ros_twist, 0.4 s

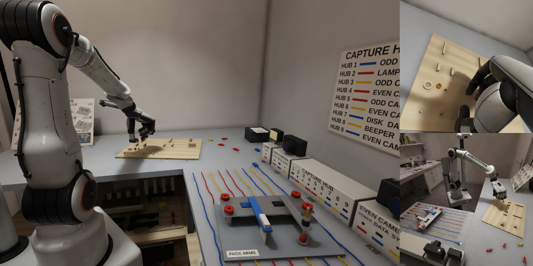R 472 354 70, -2 -1 -100, 95 32 -2, 11, tips 24 44 155, 25 90 157, 9 61 105, -14 57 94, -31 55 84. Base. Camera -17 -500 380, 71 65 -27, 67 -74 0

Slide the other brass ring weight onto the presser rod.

twist: {linear: {x: 0.010, y: 0.143, z: -0.069}, angular: {x: 0.00, y: -0.02, z: 0.00}}
gripper: {position: 0.011}
thumb: {thumb_x: 0.000, thumb_y: 0.000, thumb_z: 0.000}
index: {index_x: 0.000, index_y: 0.000, index_z: 0.000}
middle: {middle_x: 0.000, middle_y: 0.000, middle_z: 0.000}
ring: {ring_x: 0.000, ring_y: 0.000, ring_z: 0.000}
little: {little_x: 0.000, little_y: 0.000, little_z: 0.000}
cmd_vel: {linear: {x: 0.000, y: 0.000}, angular: {z: 0.000}}
